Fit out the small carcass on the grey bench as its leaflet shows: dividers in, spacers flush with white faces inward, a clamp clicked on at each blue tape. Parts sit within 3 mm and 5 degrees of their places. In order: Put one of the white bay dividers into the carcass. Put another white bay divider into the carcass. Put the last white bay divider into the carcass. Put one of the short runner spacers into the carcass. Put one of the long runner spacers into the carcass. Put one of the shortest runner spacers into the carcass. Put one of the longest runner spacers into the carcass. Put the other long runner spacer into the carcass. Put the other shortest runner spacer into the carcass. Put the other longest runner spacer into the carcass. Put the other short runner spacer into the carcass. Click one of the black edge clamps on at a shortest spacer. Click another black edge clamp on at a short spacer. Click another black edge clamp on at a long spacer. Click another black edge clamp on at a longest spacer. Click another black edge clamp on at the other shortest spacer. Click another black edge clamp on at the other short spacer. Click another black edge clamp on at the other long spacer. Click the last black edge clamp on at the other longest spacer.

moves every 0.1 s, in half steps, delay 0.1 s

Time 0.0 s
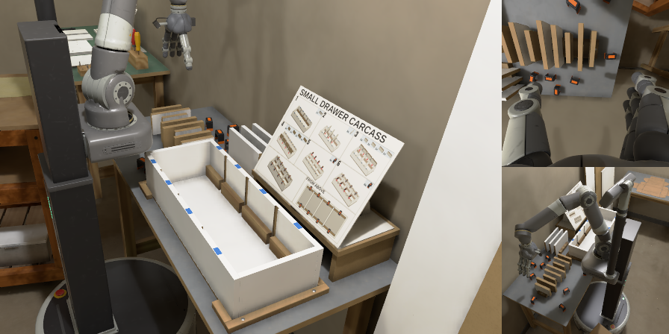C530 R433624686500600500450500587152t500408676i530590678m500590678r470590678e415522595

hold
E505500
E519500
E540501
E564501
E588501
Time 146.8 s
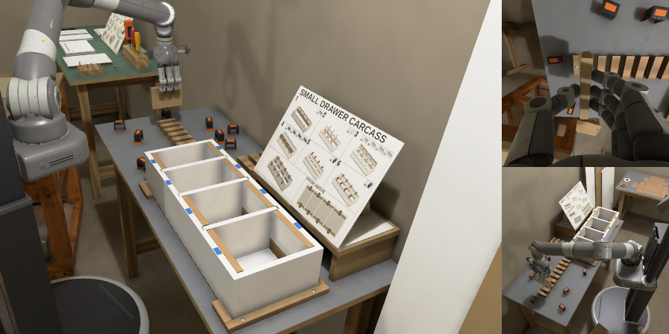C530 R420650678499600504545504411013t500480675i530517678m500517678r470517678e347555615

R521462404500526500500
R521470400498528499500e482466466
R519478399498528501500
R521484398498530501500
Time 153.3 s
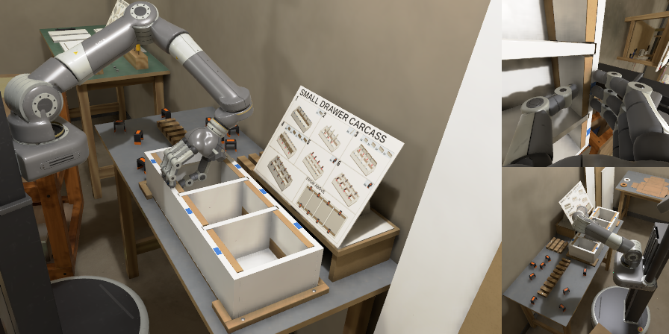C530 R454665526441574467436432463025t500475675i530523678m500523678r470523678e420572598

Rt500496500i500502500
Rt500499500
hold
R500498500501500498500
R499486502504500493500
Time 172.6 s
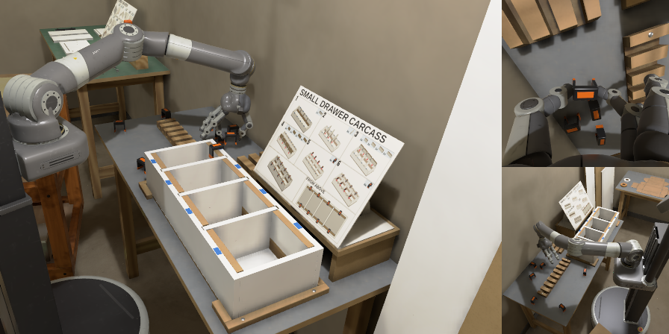C530 R487682640488599498402488484037t500468675i530608670m500528677r470607670e400592622

R506420438499494502500r500492504e498448483
R507428427499492502500
R507434421499490502500i500497501
R508440415498490499500r500498501
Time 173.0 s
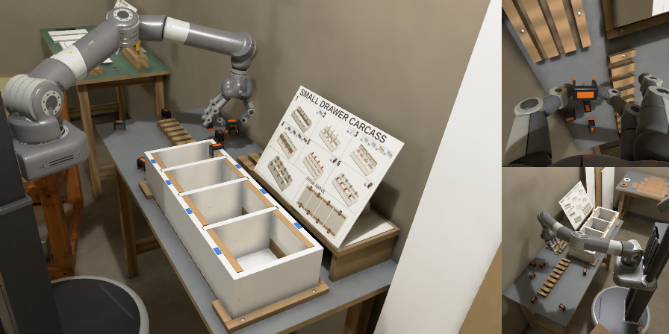C530 R489662627488599498403488479037t500468675i530600674m500528677r470597675e399579618

R510450409498490499500i500497501
R508460407499490502500i500496501
R509468403499490502500
R510476401498490501500
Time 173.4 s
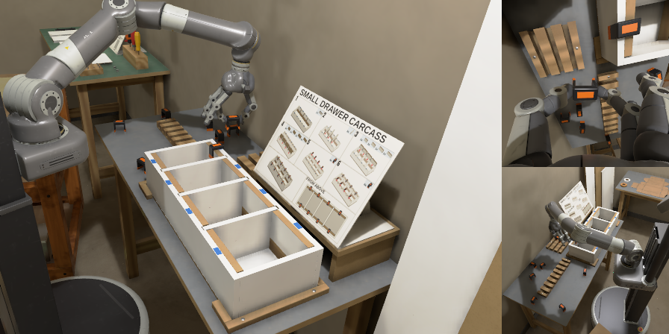C530 R490651610489599498405489472037t500468675i530597675m500528677r470595676e400568612

R508482401498490501500
R508488399498490499500
R508494399500488500500
R508504399500488500500
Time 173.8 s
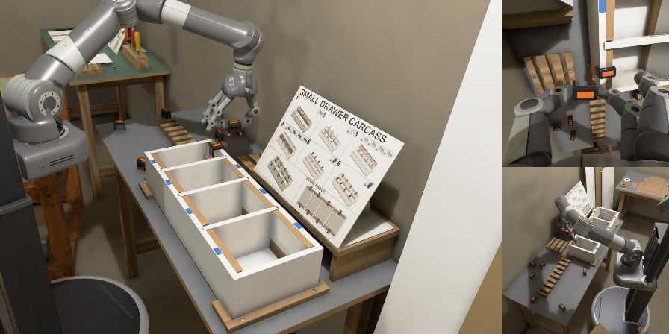C530 R493646585489599496408488464037t500468675i530594676m500528677r470595676e404561605

R508512399498490499500
R510518401498490499500
R509520405498490499500
R506518425500492500500
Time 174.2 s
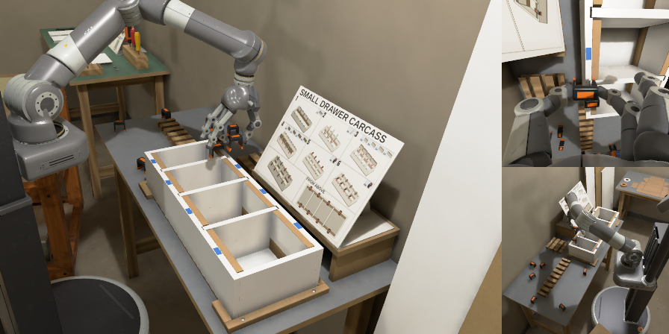C530 R494649562489599495411488455037t500468675i530594676m500528677r470595676e411558597

R503514451500496500500
R502508476498498499500
R501504490
R501500496
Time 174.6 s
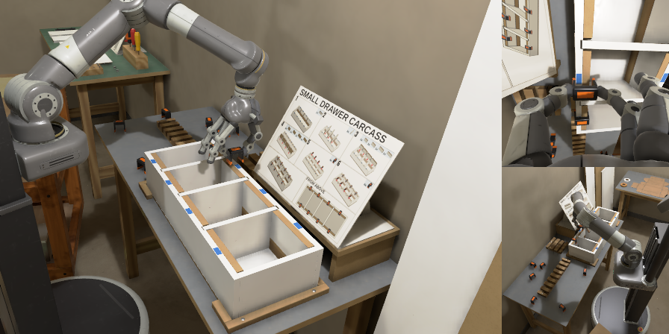C530 R495652550489599495413488451037t500468675i530594676m500528677r470595676e416558592

hold
hold
R500500500
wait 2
R500512500500498500500
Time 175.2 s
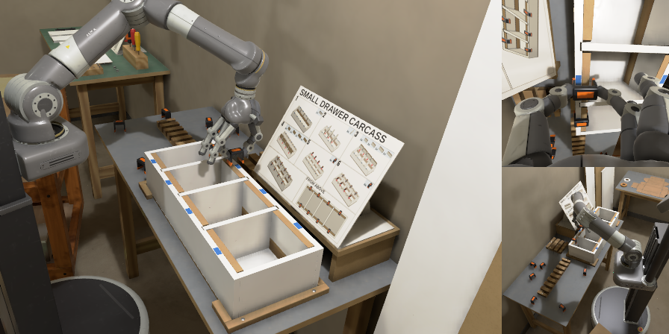C530 R496652550489599494413488452037t500468675i530594676m500528677r470595676e416559592

R500524500
R500526500
R500522500
R498524499
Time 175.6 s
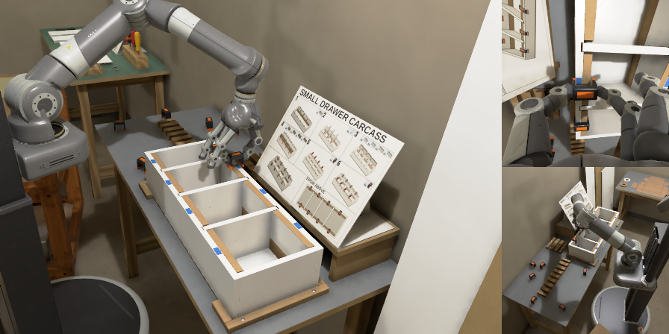C530 R496656549489599494414488451037t500468675i530594676m500528677r470595676e417560593

R498530499
R500530500
R500526500
R498522499
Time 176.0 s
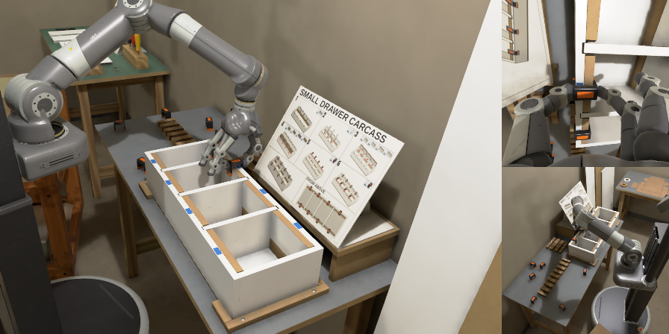C530 R496662549489599494414488451037t500468675i530594676m500528677r470595676e418563594

R500518500
R500520500
R498522499
R498522499
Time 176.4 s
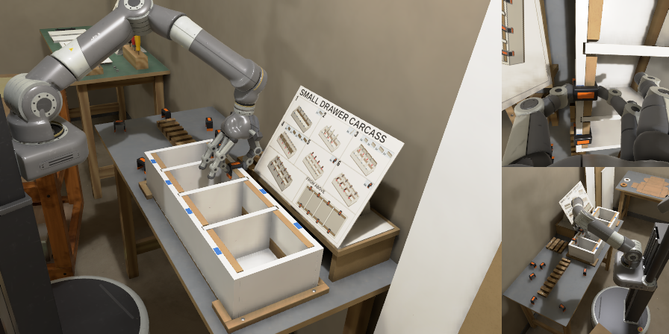C530 R496664550490599494414489451037t500468675i530594676m500528677r470595676e419564594

hold
R498512499
R498504499
R499498498
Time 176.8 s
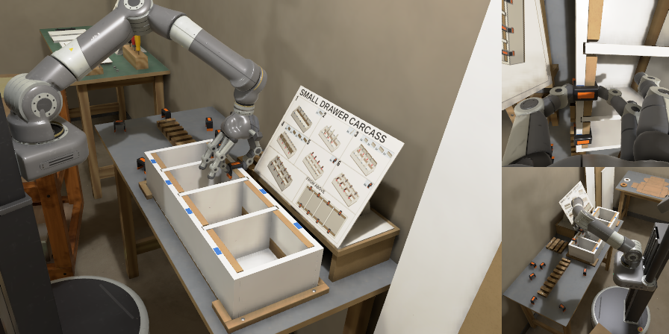C530 R496664550490599495414489451037t500468675i530594676m500529677r470595676e419564594

R499494498
R499494498500500500500
hold
hold
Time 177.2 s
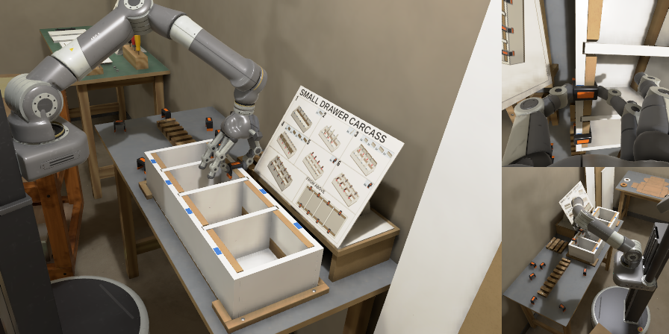C530 R496664550490599495414489451037t500468675i530594676m500528677r470595676e418564594

Rt500515496m500478493
Rt500501500m500499500
R500496500t500499500m500501500
Rt500498500m500502500
Rt500497499m500503499
Rt500495500i500509496m500506500r500508496
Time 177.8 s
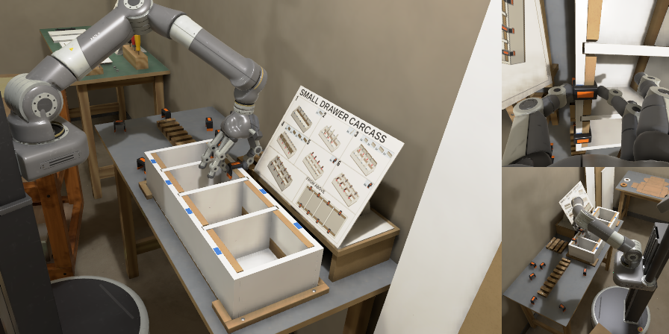C530 R496663550490599495414488451043t500465676i530594676m500531678r470595676e418563594

Rt500495500i500519490m500506500r500517491
Rt500498500r500520488
R500484500t500499500i500516490r500519487
R500458500i500513490
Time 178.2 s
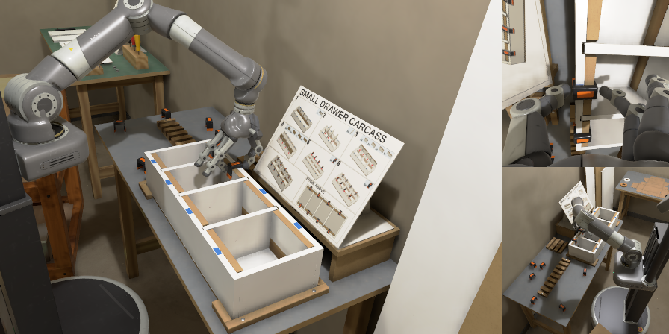C530 R496663550490599495414488451052t500461675i530611667m500536678r470612667e418563594

R496442515502494501500i500511491r500509492
R491444541502484501500r500505495
R488462569500474500500i500504497r500504497e457478522
R484480591501466498500e450486532
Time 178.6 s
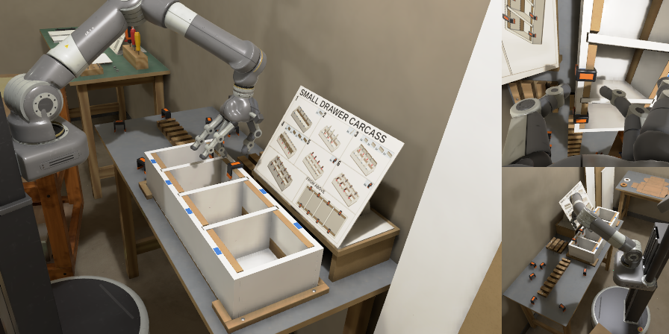C530 R495651556491599495418489444053t500461675i530623658m500537678r470623658e413557593

R481492603501464498500e449486530
R479496602501464498500e452488524
R481500603502462499500
R481500603502462499500
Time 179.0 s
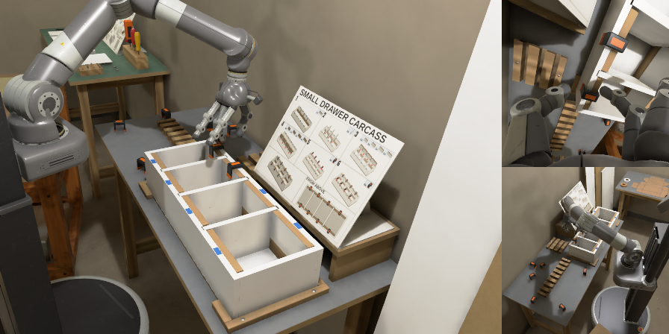C530 R490650578494600493437491423053t500461675i530625657m500537678r470625657e402554600

R480502604502464499500
R481502603502464499500
R481504603502462501500
R481504601502462501500
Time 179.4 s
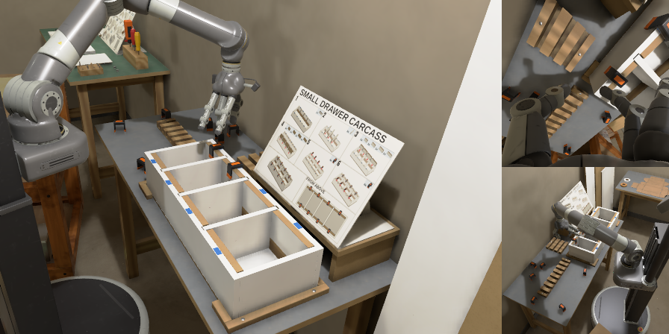C530 R486650601497600493462492408053t500461675i530625657m500537678r470625657e394553604

R481508603504464499500
R481512603504464499500
R481518601504462499500
R481524603504462499500
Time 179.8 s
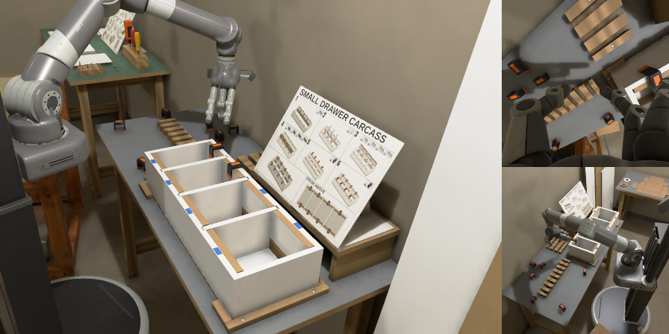C530 R482652624499600494490494401053t500461675i530625657m500537678r470625657e390555608

R481532601504464499500
R483544595502466499500
R484556589504468501500
R485568581504470501500
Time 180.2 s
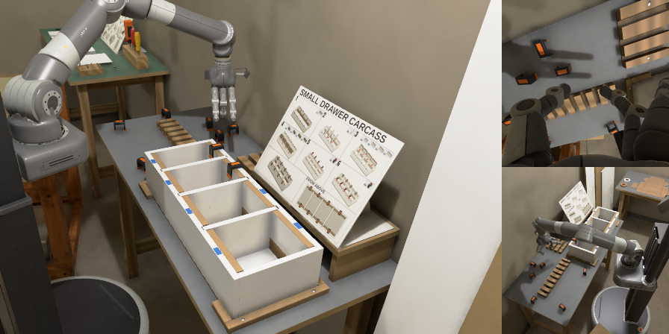C530 R478661646501600495518495402053t500461675i530625657m500537678r470625657e390561613

R490568561504478499500
R494558540502486499500
R497538520502492499500
R500518506
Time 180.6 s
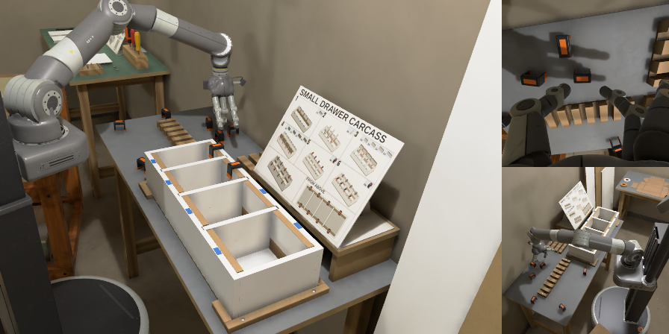C530 R475674659501600497534496406053t500461675i530625657m500537678r470625657e392571618

R502504501
hold
R500500500
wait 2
R498520499500496500500
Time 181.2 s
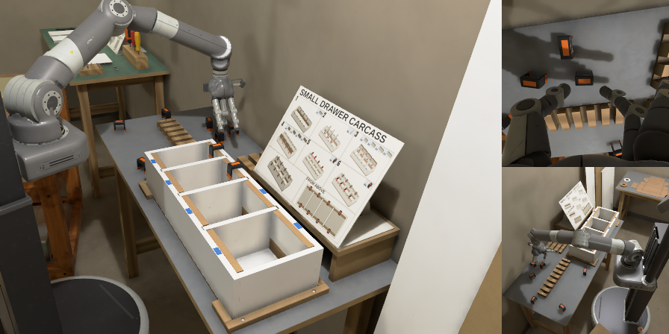C530 R476676659501600498534497406053t500461675i530625657m500537678r470625657e392572618

R498538499500494500500
R499548502500494500500
R499546502t500503500m500496500
R500542500500498500500t500504500e504524509
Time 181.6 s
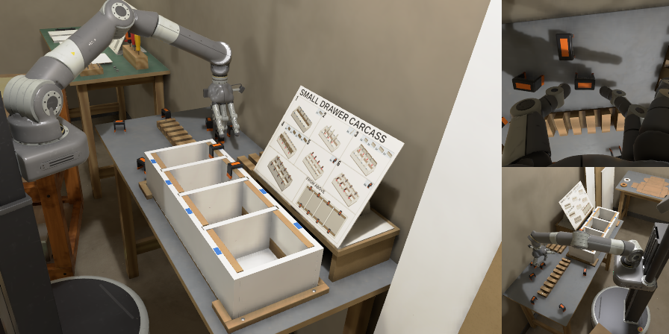C530 R475683660501600498537497407053t500461675i530625657m500537678r470625657e394575619

R501534498m500496500e502520509
R501520498t500504500m500496500
R500506500t500504500m500496500
R500502500t500504500m500496500
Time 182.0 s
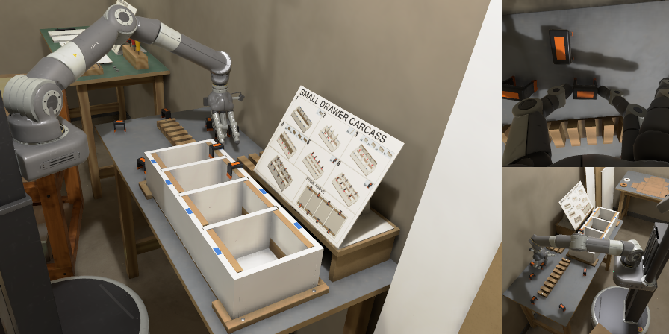C530 R475690659501600497538497408045t500464675i530625657m500532678r470625657e394580621

R500502500t500499500m500501500
Rt500509498i500498502m500485496r500498502
Rt500519494i500495505m500469489r500494505
Rt500528490i500492506m500459481r500492506
Ri500492507m500461482r500492506
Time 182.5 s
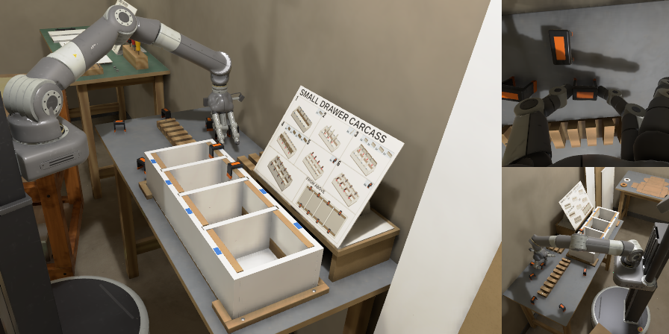C530 R475690659501600498538497408038t500467675i530623659m500529677r470623659e394580621

R500496500t500529490i500492506m500460482r500492506
R501472498t500528490i500492506r500492505
R502444494500502500500i500492505r500492505
R505424474500508500500i500492505r500492505
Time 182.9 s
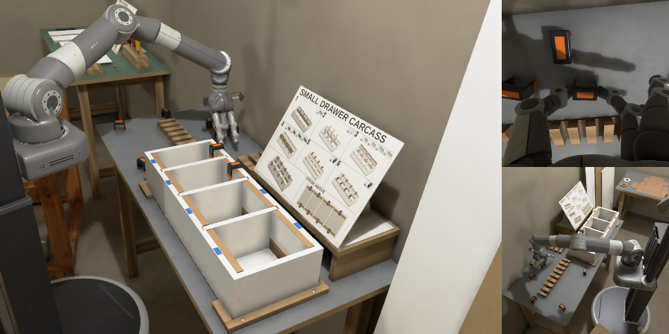C530 R475688659501600497538497408037t500468675i530613667m500528677r470612667e394578620

R512420449500514500500i500492505r500492505
R521428429500520500500i500492504r500492505
R525442416499524502500i500494503r500491504
R524450409499526502500
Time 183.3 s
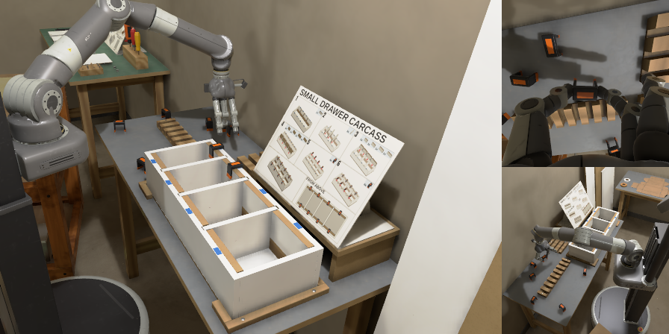C530 R478671649502600498528498404037t500468675i530603673m500528677r470603673e392567616

R525452407499526502500i500495502r500495502
R528454404498528501500
R528458404498528501500
R525460405500528500500
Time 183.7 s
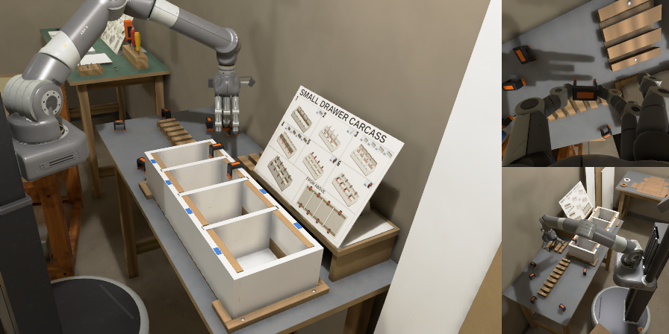C530 R484661628500600498508498400037t500468675i530597675m500528677r470595676e393557609

R526460403500528500500e511480476
R526462403498526501500
R528464404498526501500
R528464402500528500500
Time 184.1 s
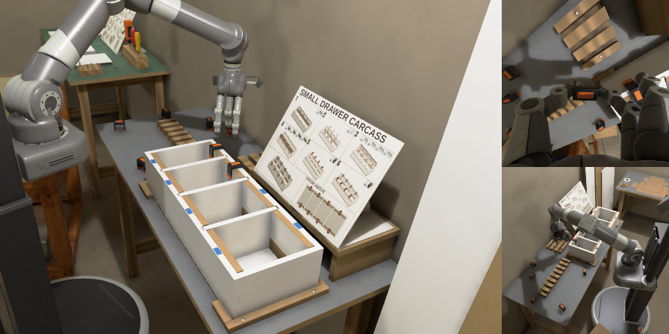C530 R489653610500600498489498401037t500468675i530596676m500528677r470595676e396552603

R526468401500528500500
R526472401498528501500
R529476400498530501500
R529480398500530500500
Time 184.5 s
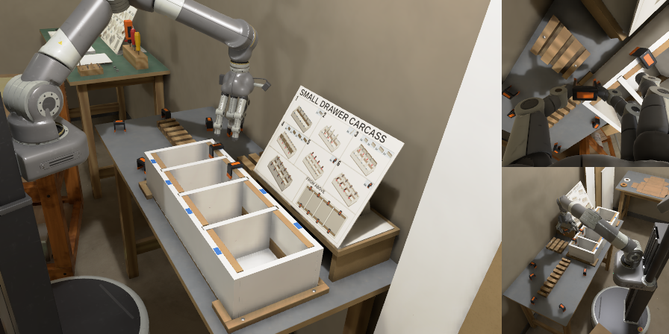C530 R496645585499600498465498406037t500468675i530596676m500528677r470595676e401549596

R527484398500528500500
R527490398500528500500
R529494398498530499500
R530500396498530499500
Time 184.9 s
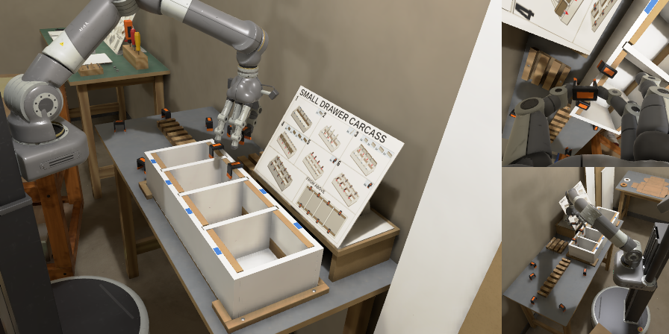C530 R502641562498600498445498417037t500468675i530596676m500528677r470595676e410550589

R528508396500530500500
R527516398500530500500
R527524400500528500500
R528532404499526498500
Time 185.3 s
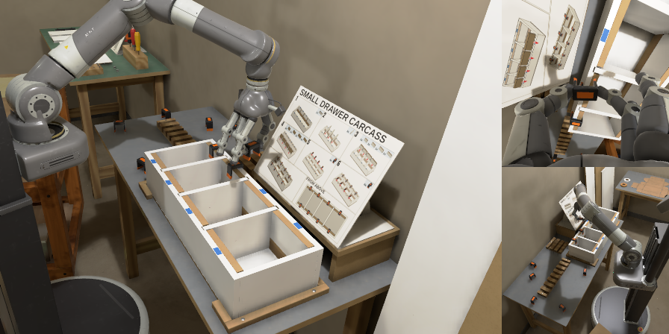C530 R508643539497600499427497432037t500468675i530596676m500528677r470595676e422555580

R524538409499526498500
R519534429500522500500
R513526452500514500500
R507514475499506498500
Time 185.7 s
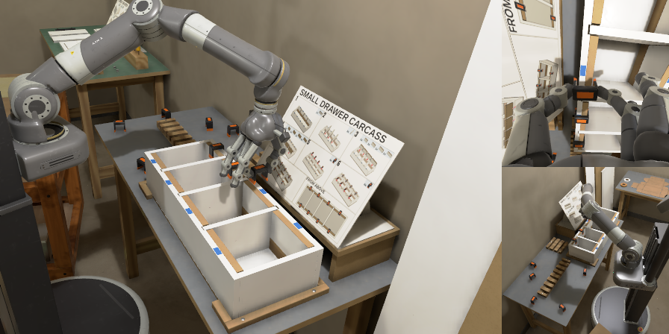C530 R514650519497600499415497447037t500468675i530596676m500528677r470595676e433563570

R503506490499502498500
hold
hold
hold
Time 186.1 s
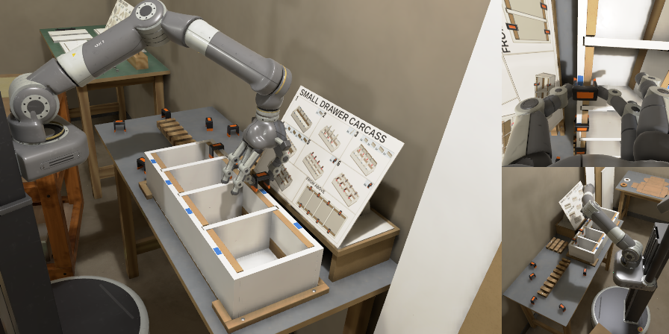C530 R515652516497600499413497450037t500468675i530596676m500528677r470595676e435565569

hold
hold
R498500499
hold
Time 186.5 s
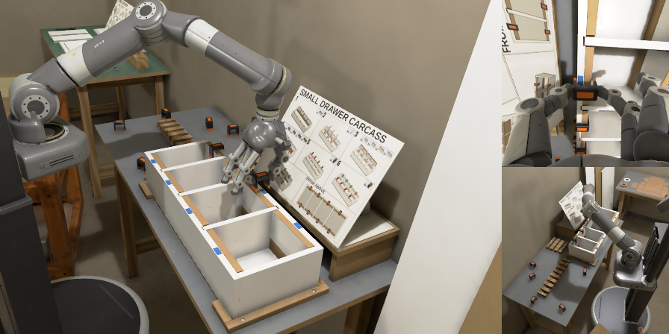C530 R515652516497600499413497450037t500468675i530596676m500528677r470595676e435565569

R498498499500502500500
hold
R500500500
hold
R500506500
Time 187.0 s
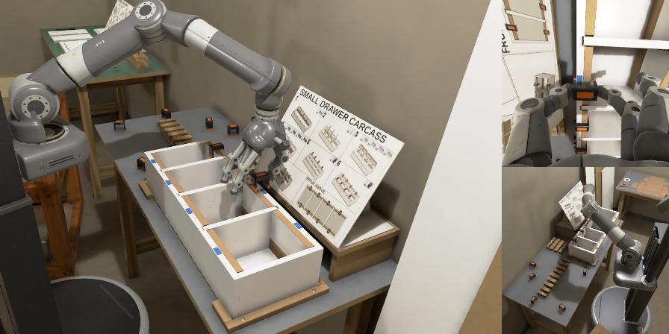C530 R515652516497600499413497451037t500468675i530596676m500528677r470595676e435564569

R500516500502500501500
R501522498
R501522498
R500522500
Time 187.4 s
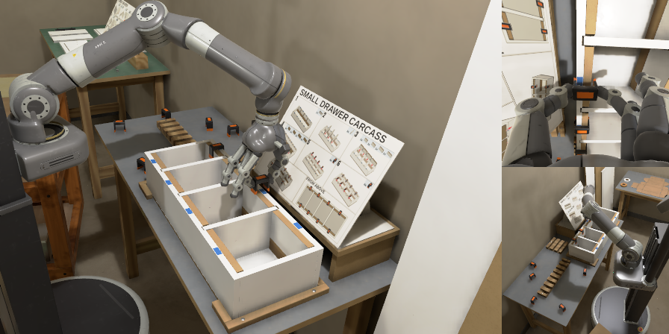C530 R515655516497600500413497451037t500468675i530596676m500528677r470595676e436566568

R499528502e508520508
R498532499
R498530499
R498524499
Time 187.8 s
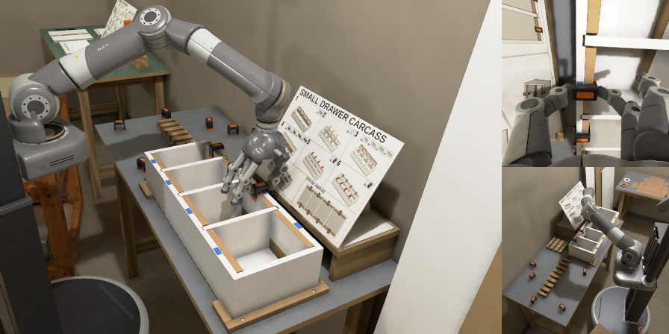C530 R515660516497600500413498451037t500468675i530596676m500528677r470595676e437569570

R498520499
R499518498
R499522498
R498522499
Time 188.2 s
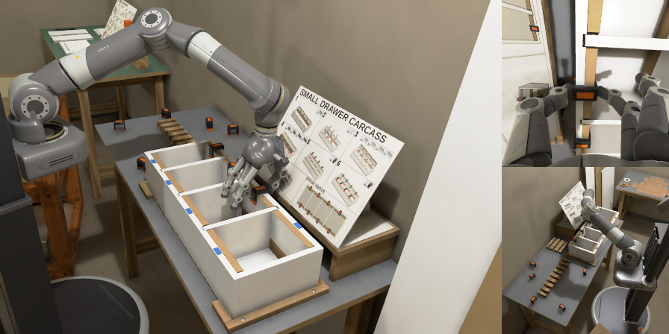C530 R515664516498600500413498451037t500468675i530596676m500528677r470595676e438571570

R496522499
R497516497
R497508497
R497500497
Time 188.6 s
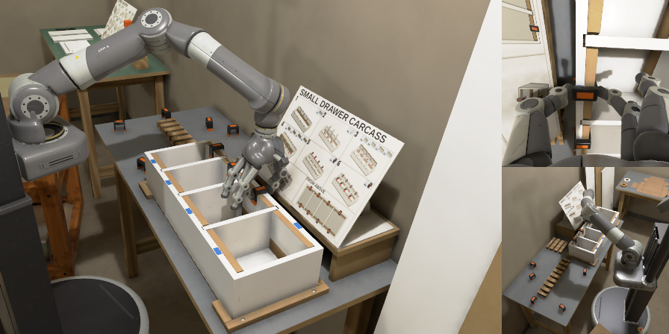C530 R515664516498600500413498451037t500468675i530596676m500528677r470595676e438571570

R496496499
R498494499
hold
R497494497
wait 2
Rt500515496m500478493
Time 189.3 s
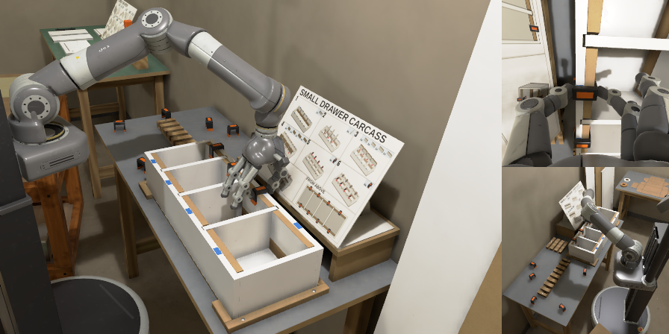C530 R515664516497600500413498451037t500468675i530596676m500528677r470595676e437570570

Rt500501500m500499500
Rt500499500m500501500
Rt500498500m500503500
Rt500497499m500503499
Rt500496500i500508496m500506500r500508496
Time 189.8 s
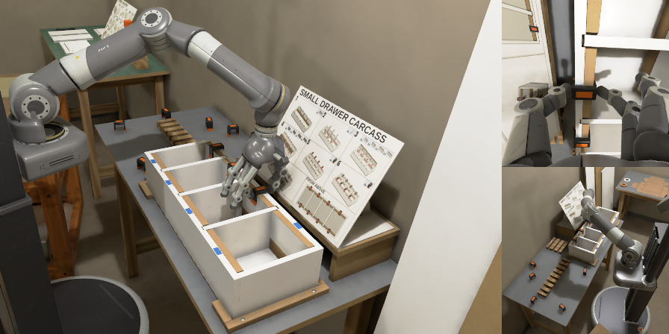C530 R515663516497600500413497451043t500464676i530596676m500530678r470595676e437570570

Rt500496500i500518490r500519490
Ri500520488m500504501r500520488
R499484502t500499500i500518488m500503500r500518488
R499456502i500512491m500502500r500512491
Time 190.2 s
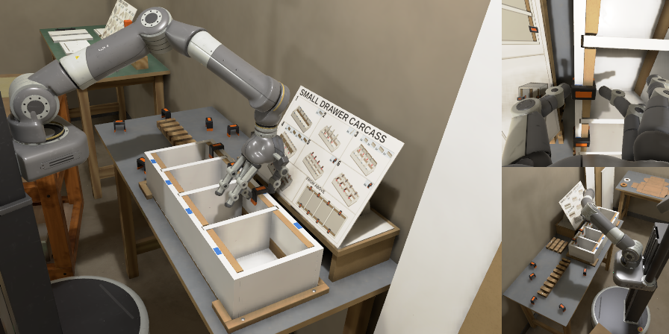C530 R514663515497600500413497451052t500460676i530613666m500536678r470613666e437570570

R495440517500498500500i500508493r500509493
R487442542500492500500i500505496
R478456573499486502500
R473472594499480502500r500501499
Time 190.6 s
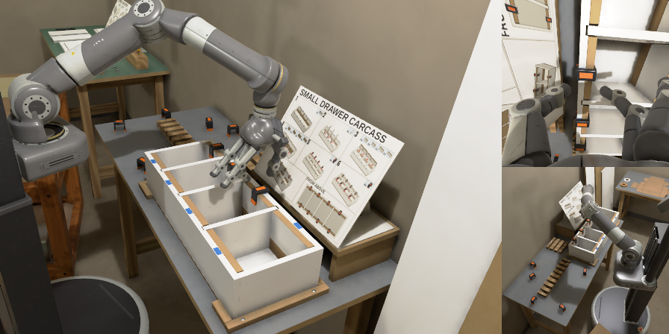C530 R513652520498600500414498448053t500460676i530623658m500537678r470623658e433563572

R471486602500478500500r500501499
R470494604500478500500
R468498605499480502500
R468502605499480502500
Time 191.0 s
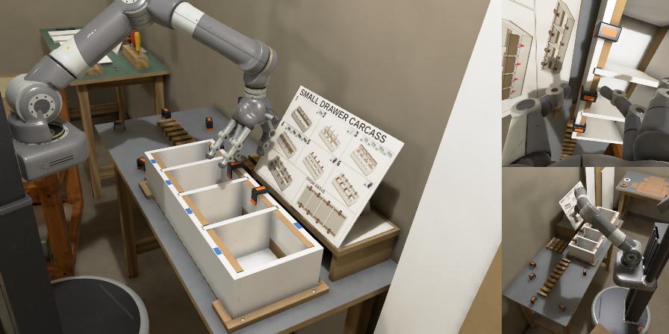C530 R506648545498600499425498434053t500460676i530624657m500537678r470624657e421557583

R470504604500478500500
R470504604500478500500
R468504603499480502500
R468506605499480502500e457500538
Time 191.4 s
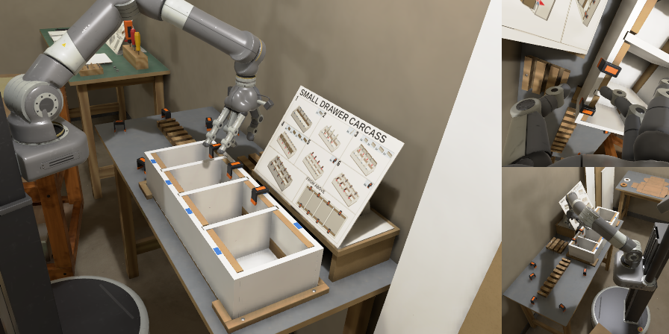C530 R499649568498600498437497423053t500460676i530624657m500537678r470625657e409553593

R468506605502478501500e457502536
R468506603502478501500e461502531
R470506604500480500500
R470506604500480500500
